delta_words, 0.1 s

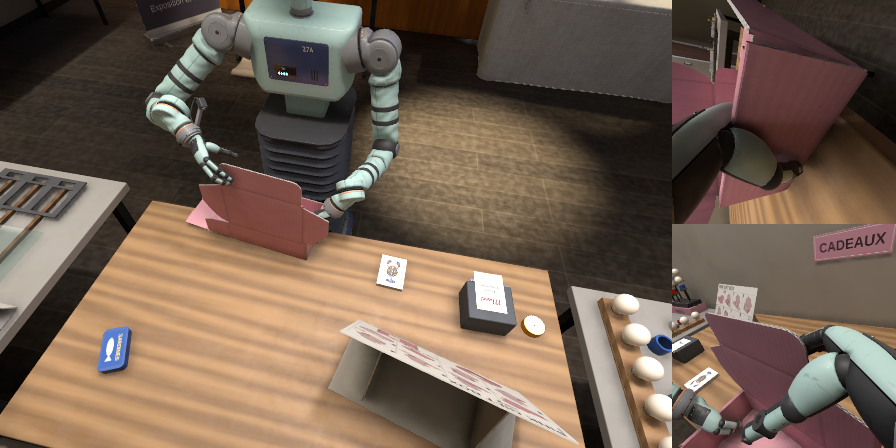R -247 631 684, 82 57 1, 2 0 -100, 80, tips 13 -7 104, 18 86 105, 4 86 105. L -39 887 645, -7 88 -48, 98 -1 -17, 9, tips 12 -30 103, 17 -50 104, 4 -52 104. Base. Camera 1689, 3 78 62, 100 -4 0

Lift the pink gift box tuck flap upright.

R near 1 tipaway 0 close 1t500500500i500500500m500499500 L right 1 up 1 near 1 tipnear 1 tipleft 1 open 7t501506500i500493501m500494500 B500500500
